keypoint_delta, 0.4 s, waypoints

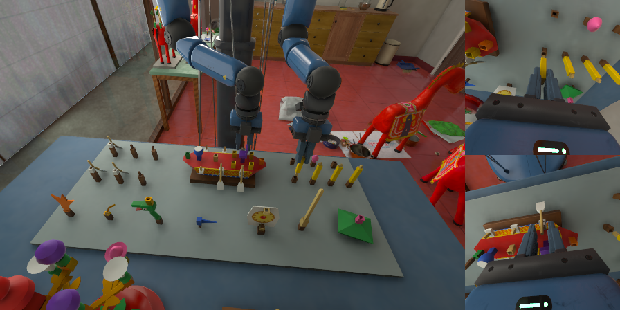R 55 461 529, 0 100 -1, 100 0 -7, 25. L 229 435 448, -2 98 -21, 100 0 -7, 12. Base. Camera 560, 3 69 72, 100 -4 0

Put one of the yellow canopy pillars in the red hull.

R483446494497500503506500502 L473452491497501502506501501 B500500500
